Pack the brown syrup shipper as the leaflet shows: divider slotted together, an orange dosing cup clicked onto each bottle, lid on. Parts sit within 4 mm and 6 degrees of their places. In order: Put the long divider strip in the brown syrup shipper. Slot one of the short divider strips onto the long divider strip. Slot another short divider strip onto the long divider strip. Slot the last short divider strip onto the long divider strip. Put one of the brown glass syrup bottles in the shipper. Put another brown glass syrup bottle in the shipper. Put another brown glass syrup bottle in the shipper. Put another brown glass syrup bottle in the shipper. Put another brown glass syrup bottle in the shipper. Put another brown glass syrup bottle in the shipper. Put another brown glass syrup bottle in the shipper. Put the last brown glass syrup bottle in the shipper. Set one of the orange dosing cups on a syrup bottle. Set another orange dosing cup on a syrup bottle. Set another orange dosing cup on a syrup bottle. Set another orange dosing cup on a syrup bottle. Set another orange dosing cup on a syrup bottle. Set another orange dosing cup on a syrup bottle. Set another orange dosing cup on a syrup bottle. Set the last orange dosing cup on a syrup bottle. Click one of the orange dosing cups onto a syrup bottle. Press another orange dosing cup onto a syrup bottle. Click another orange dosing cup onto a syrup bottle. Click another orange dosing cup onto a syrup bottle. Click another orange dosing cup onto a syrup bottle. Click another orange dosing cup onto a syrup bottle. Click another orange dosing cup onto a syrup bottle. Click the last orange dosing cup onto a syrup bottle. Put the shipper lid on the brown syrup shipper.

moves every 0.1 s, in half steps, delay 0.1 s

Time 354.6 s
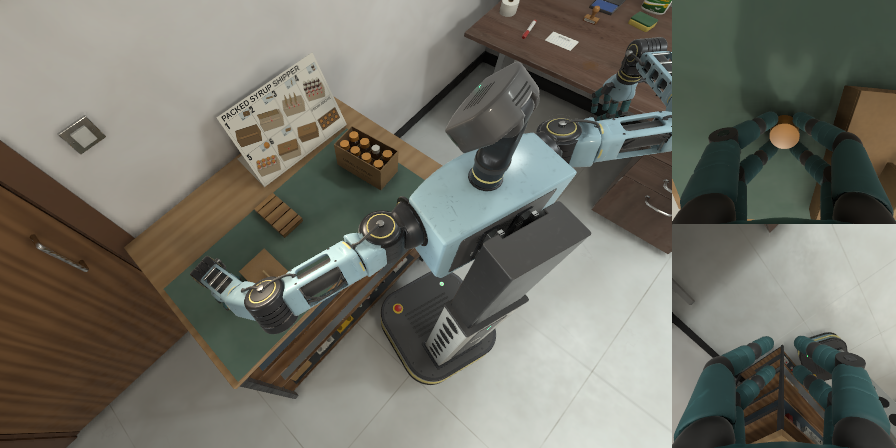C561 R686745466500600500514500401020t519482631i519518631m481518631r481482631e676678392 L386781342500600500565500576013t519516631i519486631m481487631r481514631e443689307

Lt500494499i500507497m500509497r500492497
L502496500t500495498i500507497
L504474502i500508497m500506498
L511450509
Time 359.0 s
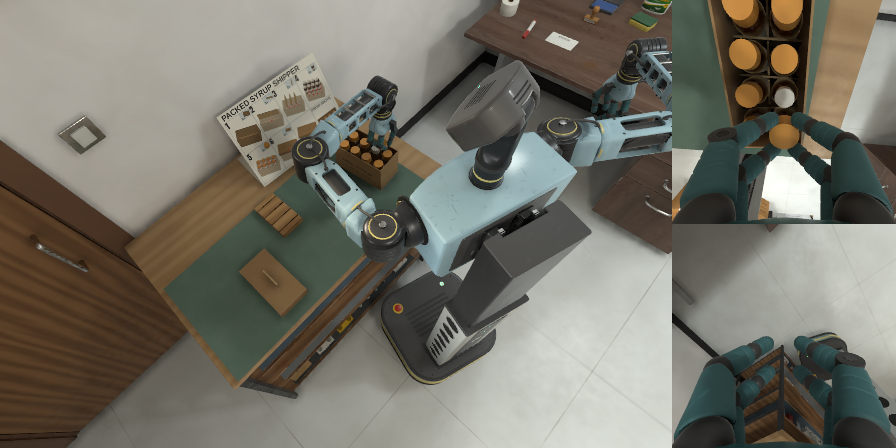C561 R686745466500600500514500401020t519482631i519518631m481518631r481482631e676679391 L511746456500600500565500576011t519515630i519487631m481489631r481512630e463686396

L467522524498502500500
L475522521
L487520510
L494516503
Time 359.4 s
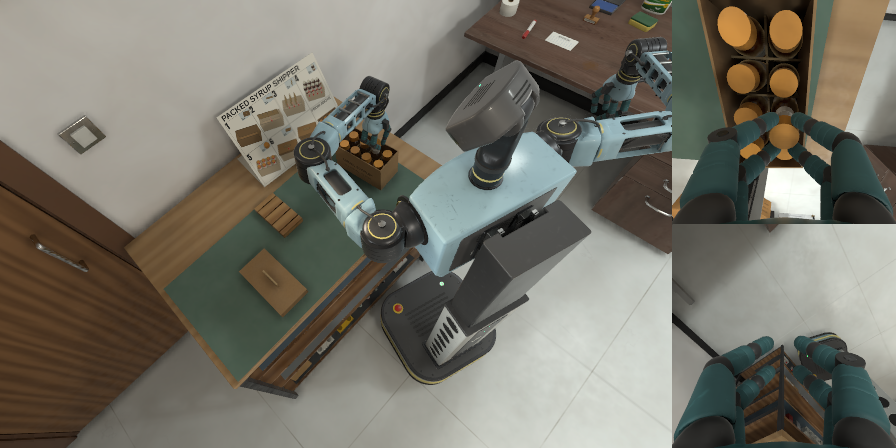C561 R686745467500600500515500401020t519482631i519518631m481518631r481482631e676679391 L505750461500600499566501575011t519515630i519487631m481489631r481512630e464688397

L498514498
L498510496
L498510496
L498508496
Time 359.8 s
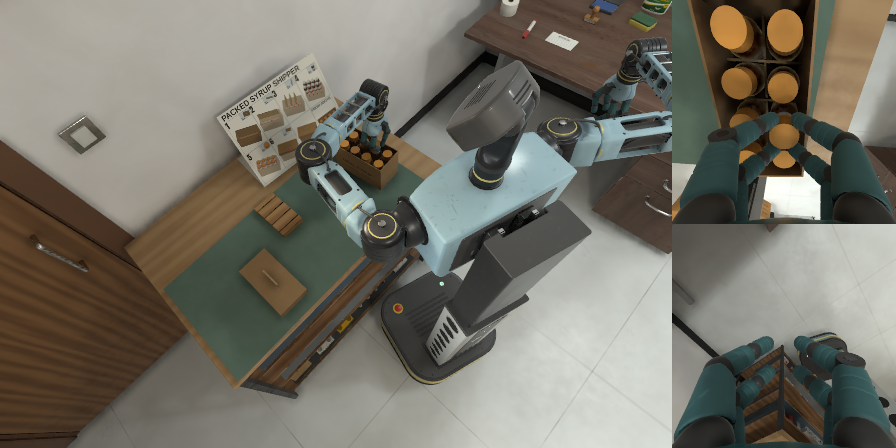C561 R686745466500600500514500401020t519482631i519518631m481518631r481482631e676679391 L505753461500600499566501575011t519515630i519487631m481489631r481512630e464689397

L498508498
L498506498
L498506496
L498506496
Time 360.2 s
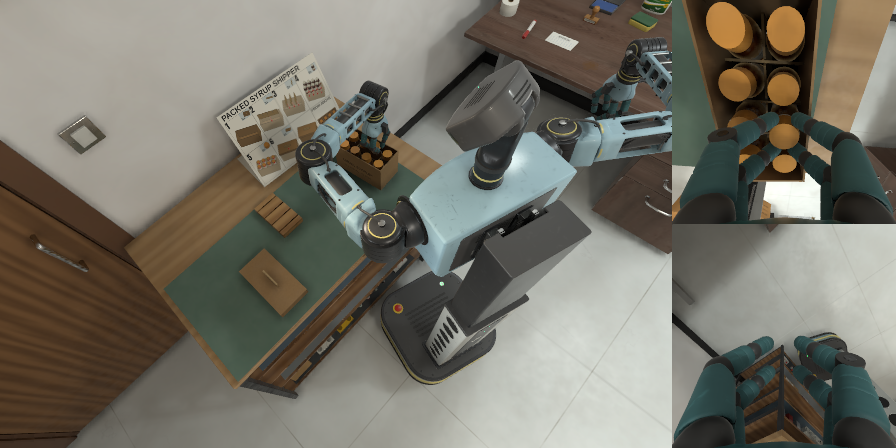C561 R686745467500600500514500401020t519482631i519518631m481518631r481482631e676679391 L505754461500600499566501575011t519515630i519487631m481489631r481512630e464690397

hold
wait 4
L498498496
L499498494
hold
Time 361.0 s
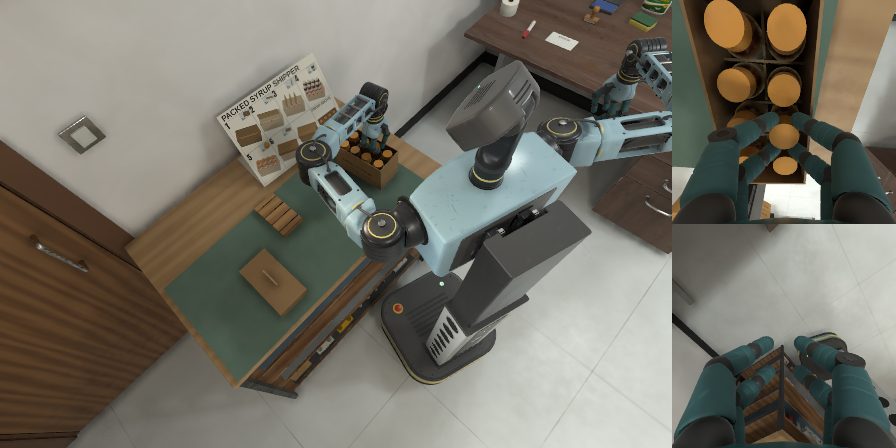C561 R686745466500600500514500401020t519482631i519518631m481518631r481482631e676679391 L505755461500600499566501575011t519515630i519487631m481489631r481512630e464690397

hold
hold
L498498498t500498499i500505498m500503499r500497499
L496498500t500499500i500499500m500499500r500499500
L492498503t500502500i500498500m500498500r500502500
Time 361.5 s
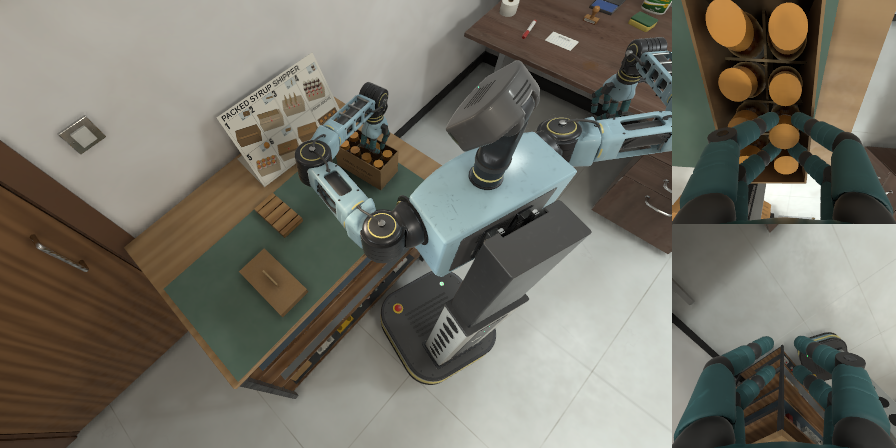C561 R686745467500600500514500401020t519482631i519518631m481518631r481482631e676679391 L505755461500600499566501575012t519515630i519487631m481489631r481512631e464690397

L489498505t500504500i500496500m500496500r500504500
L490498503t500505500i500496500m500496500r500505500
L494494501
L496482502502500502500m500497500
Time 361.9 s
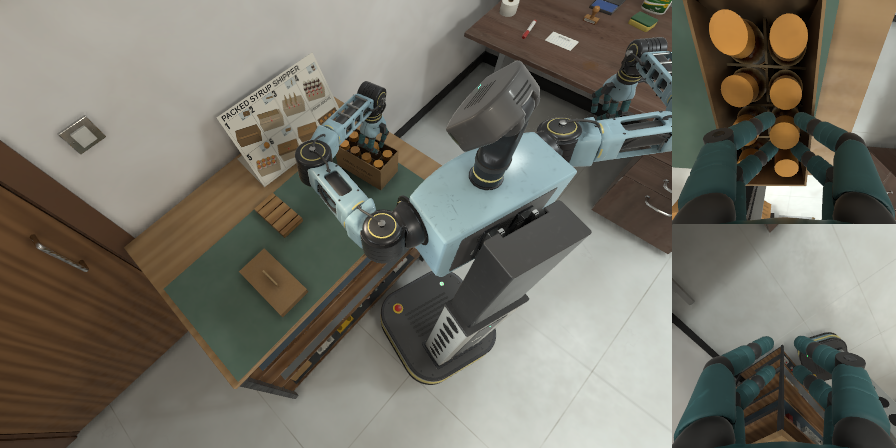C561 R686745466500600500514500401020t519482631i519518631m481518631r481482631e676679391 L503754462500600499566501575020t519519630i519482631m481485631r481517631e464690397

L493470505505500507500t500498501i500505500m500504500
L471468521511500511500i500505500
L449474540514500514500t500497501
L431484556513500512500t500496500i500505500m500505500
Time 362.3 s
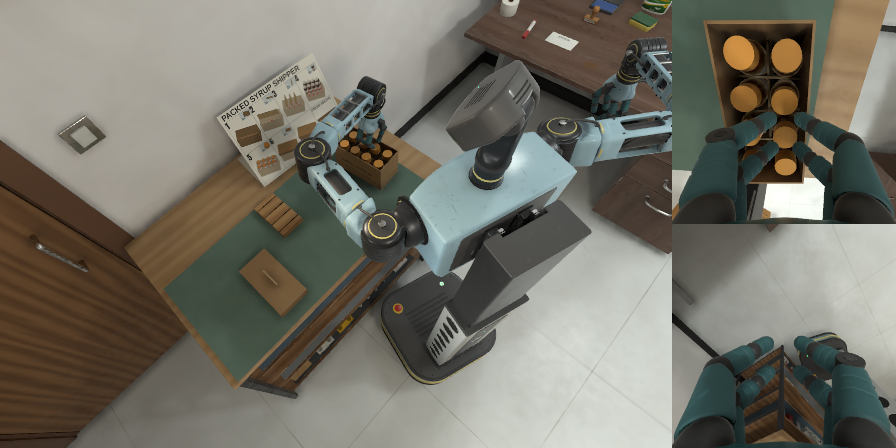C561 R686745466500600500514500401020t519482631i519518631m481518631r481482631e676679391 L499750466495600504566500575015t519517631i519486631m481488631r481518631e464687397

L426492562509500507500t500495500i500505500m500505500
L433498556505500505500t500495500m500505500
L444500546t500495500i500505500m500505500
L460500531t500495500i500505500m500504500
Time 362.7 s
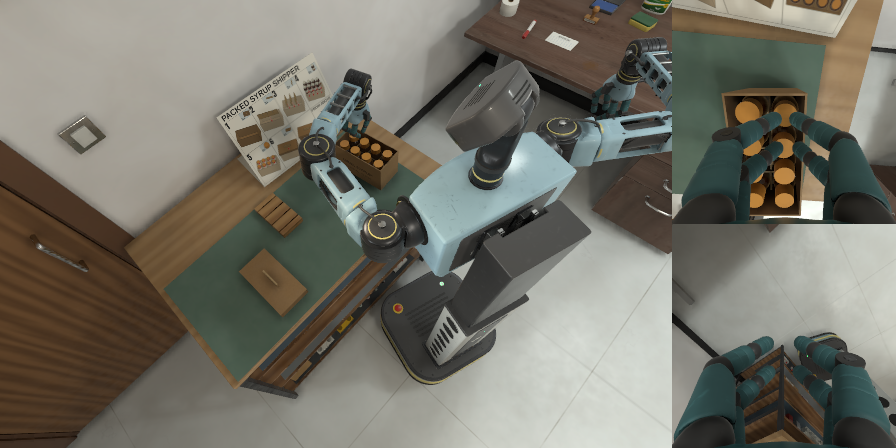C561 R686745467500600500514500401020t519482631i519518631m481518631r481482631e676679391 L488749476491599508566500575006t519512631i519490631m481492631r481518631e466687399

L471498521t500495500i500505500
Lt500495500
Lt500499500i500501500m500502500r500499500
L498500498t500496498i500507497m500507497r500493498
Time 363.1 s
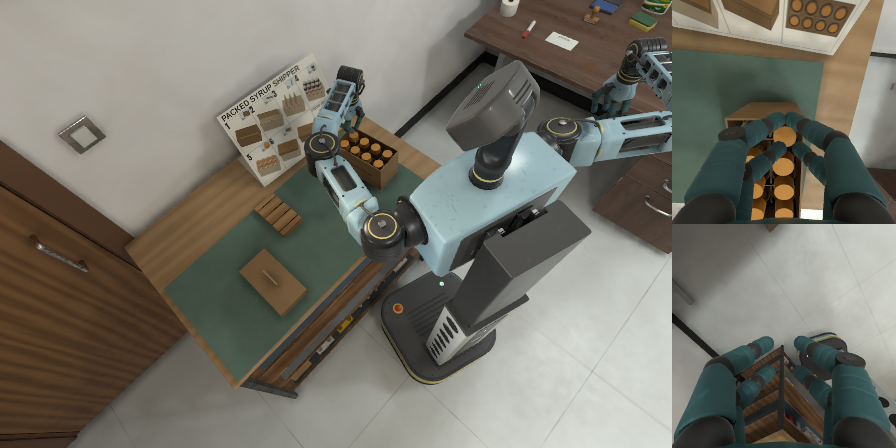C561 R686745466500600500514500401020t519482631i519518631m481518631r481482631e676679391 L484749480491599508566500575000t519508632i519494631m481495631r481518631e470687401

Li500506497m500505498r500494499
Lt500494497i500510495m500508496r500491497
L500502498t500497499i500505498m500502500r500498500
L500510500i500505498m500502499
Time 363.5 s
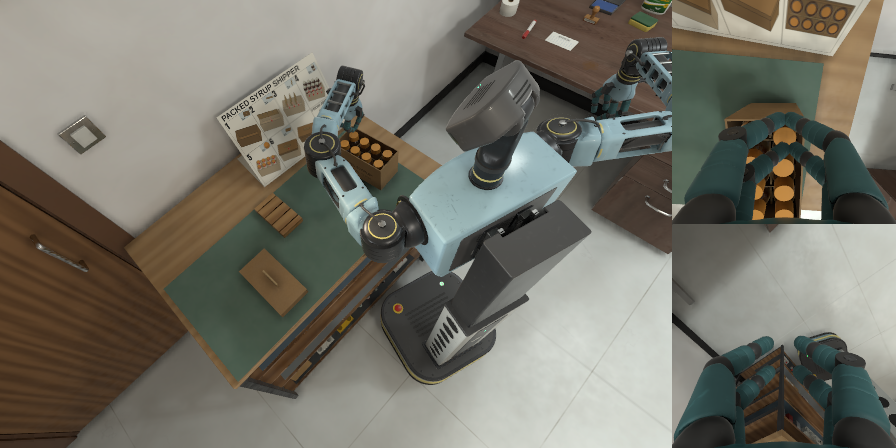C561 R686745466500600500514500401020t519482631i519518631m481518631r481482631e676679391 L483749480491599508566500575000t519507631i519495631m481500629r481513630e470688401

L500520500
L500528500r500498499
L500532498
L498528498t500497499
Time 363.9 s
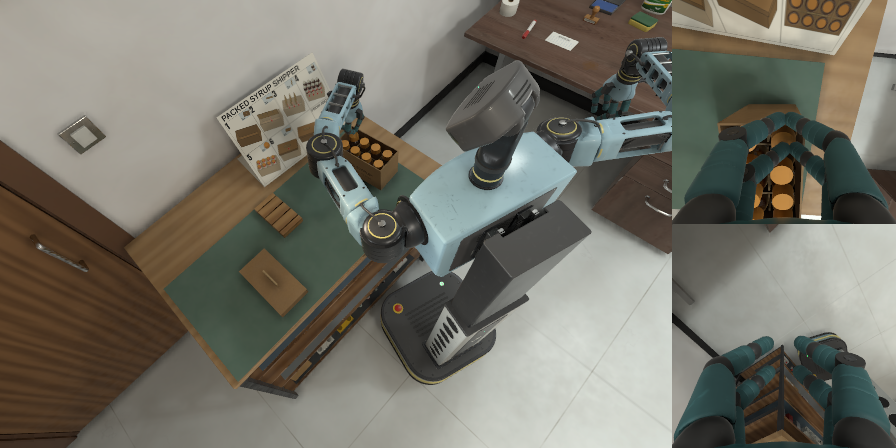C561 R686745467500600500514500401020t519482631i519518631m481518631r481482631e676679391 L484753480491599508566500575000t519507631i519495631m481500630r481513630e471689401

L498524496i500504498
L496524498t500498499
L498520500r500497500
L498502500m500500501
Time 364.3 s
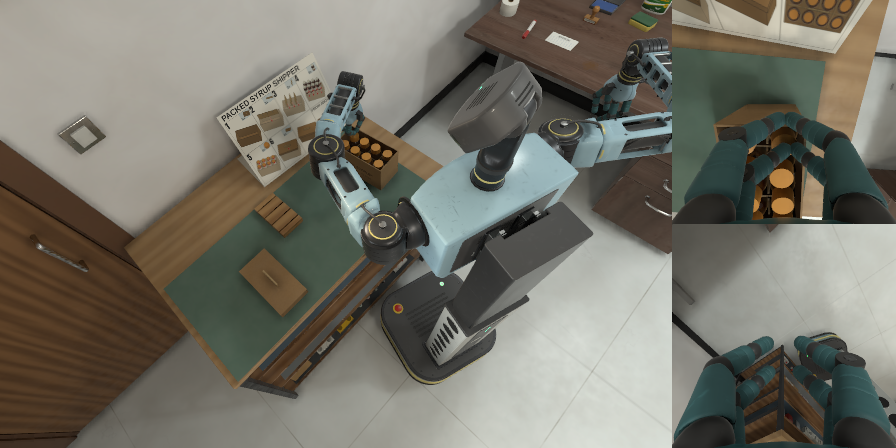C561 R687745466500600500515500401020t519482631i519518631m481518631r481482631e676678391 L484754480492599509566499575000t519507631i519495631m481501628r481514629e471690402

L495484495
L477478477
L459476455
L454486444
